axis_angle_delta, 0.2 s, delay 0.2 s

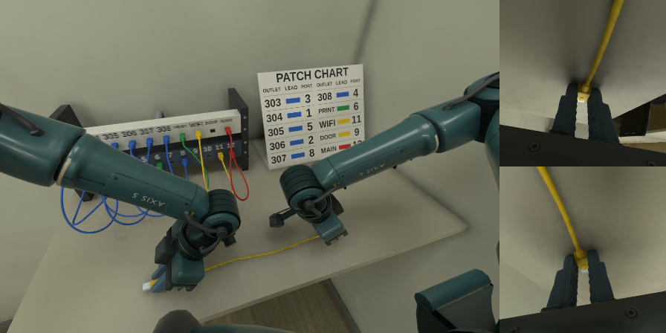R 329 -295 15, 0 -53 -85, 100 0 0, 13. L 331 92 16, 1 65 -76, -100 2 1, 13. Base. Head -17 39. Camera 111 -25 445, 74 -23 -63, -30 -95 0

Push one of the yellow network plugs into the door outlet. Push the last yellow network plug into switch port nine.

right position: 0.4 0.1 2.3; rotation: 0.00 0.01 1.00 2.6; gripper: 0.7
left position: 0.6 -0.4 2.4; rotation: -0.01 0.02 -1.00 2.5; gripper: 0.7
base: 0.0 0.0 0.0
